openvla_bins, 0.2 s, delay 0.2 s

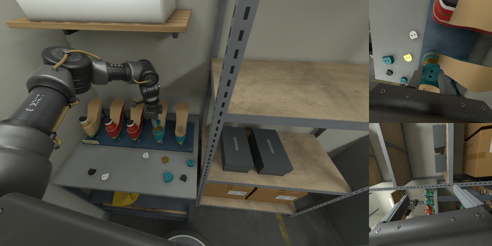R 215 607 490, 14 -79 60, 14 62 78, 110. L -153 -4 758, 0 68 73, 9 -73 68, 37. Base. Camera 747, 0 -69 -73

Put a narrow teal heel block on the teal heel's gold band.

128 128 128 128 128 128 255 128 137 137 128 128 128 78 128 128 128
